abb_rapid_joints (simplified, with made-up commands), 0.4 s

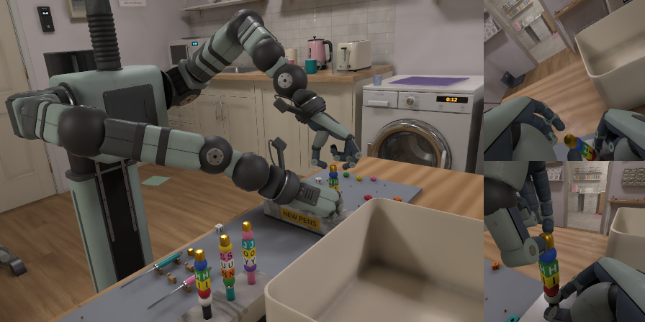R joints 92 9 69 60 15 -3 -18, 663 97 67, -6 74 -67, 100 8 0, 2, tips 13 27 105, 13 47 106, 6 37 53, -8 36 47. L joints 125 11 46 76 47 -4 6, 659 106 143, 9 -24 -97, -92 -38 1, 16, tips 14 -19 91, 14 -60 91, 5 -36 62, -8 -34 55. Torso joints 643. Base. Camera 1002 -510 410, -66 68 -32, 74 67 -8
T_ROB_R: MoveAbsJ [91.8,9.4,69.3,60.0,15.1,-3.5,-17.5], v10, fine, tool0;
T_ROB_R: g_MoveTo 2.4;
T_ROB_R: Set_thumb [12.6,27.0,104.5];
T_ROB_R: Set_index [13.4,46.6,105.9];
T_ROB_R: Set_middle [5.7,37.4,53.0];
T_ROB_R: Set_ring [-8.5,35.9,47.0];
T_ROB_L: MoveAbsJ [124.7,11.0,45.6,76.5,46.8,-4.5,6.3], v10, fine, tool0;
T_ROB_L: g_MoveTo 16.5;
T_ROB_L: Set_thumb [14.1,-18.9,90.7];
T_ROB_L: Set_index [13.9,-59.8,91.1];
T_ROB_L: Set_middle [5.3,-36.2,62.5];
T_ROB_L: Set_ring [-8.3,-33.9,55.0];
Set_torso [642.6];
Set_base [0.0,0.0,0.0];

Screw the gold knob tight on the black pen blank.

T_ROB_R: MoveAbsJ [91.8,9.4,69.3,60.3,15.1,-3.2,-17.5], v10, fine, tool0;
T_ROB_R: g_MoveTo 0.0;
T_ROB_R: Set_thumb [15.0,35.9,101.4];
T_ROB_R: Set_index [15.5,34.5,101.5];
T_ROB_R: Set_middle [5.7,37.6,53.5];
T_ROB_R: Set_ring [-8.4,35.9,46.9];
T_ROB_L: MoveAbsJ [118.5,-7.5,44.1,55.0,71.4,-11.7,31.6], v300, fine, tool0;
T_ROB_L: g_MoveTo 13.5;
T_ROB_L: Set_thumb [14.1,-21.4,90.2];
T_ROB_L: Set_index [13.9,-57.3,91.6];
T_ROB_L: Set_middle [5.3,-36.2,62.6];
T_ROB_L: Set_ring [-8.3,-33.9,54.8];
Set_base [0.0,0.1,0.0];
